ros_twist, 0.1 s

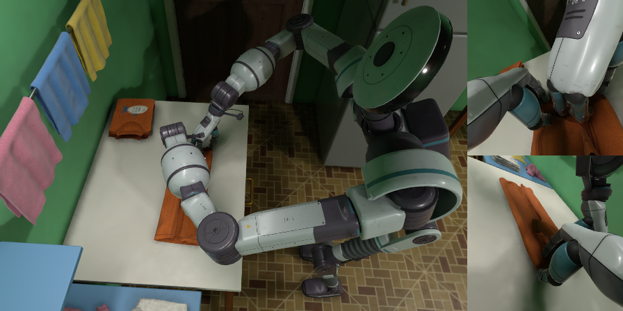R 630 -237 803, 0 1 -100, 77 64 1, 32, tips 21 32 153, 30 84 155, 5 84 154. L 742 -233 802, -1 1 -100, -35 94 1, 31, tips 21 -31 153, 30 -82 155, 6 -83 155. Base. Camera 499 641 1963, 1 -59 -81, -100 -4 1

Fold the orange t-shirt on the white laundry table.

right_twist: {linear: {x: 0.000, y: 0.000, z: 0.000}, angular: {x: 0.00, y: 0.00, z: 0.00}}
right_gripper: {position: 0.025}
right_thumb: {thumb_x: 0.000, thumb_y: 0.000, thumb_z: 0.000}
right_index: {index_x: 0.000, index_y: -0.022, index_z: 0.001}
right_middle: {middle_x: 0.000, middle_y: -0.023, middle_z: 0.000}
left_twist: {linear: {x: 0.000, y: 0.000, z: 0.000}, angular: {x: 0.00, y: 0.00, z: 0.00}}
left_gripper: {position: 0.022}
left_thumb: {thumb_x: 0.000, thumb_y: -0.020, thumb_z: 0.002}
left_index: {index_x: 0.000, index_y: 0.022, index_z: 0.000}
left_middle: {middle_x: 0.000, middle_y: 0.021, middle_z: 0.000}
cmd_vel: {linear: {x: 0.000, y: 0.000}, angular: {z: 0.00}}
